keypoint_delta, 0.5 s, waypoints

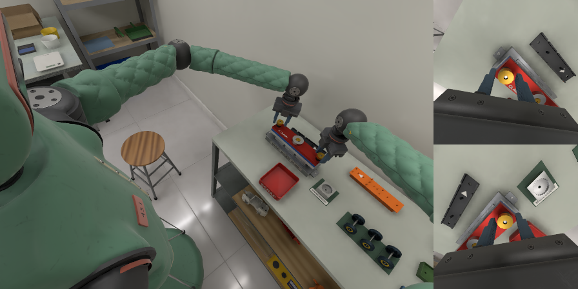R 462 669 444, 0 100 0, 3 0 -100, 42. L 326 669 633, 0 100 0, 93 0 -37, 42. Base. Camera 788, 3 81 59, 100 -3 0

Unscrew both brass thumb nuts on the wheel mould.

R500500501556500469444500531 L500500501449501461551501538 B500500500
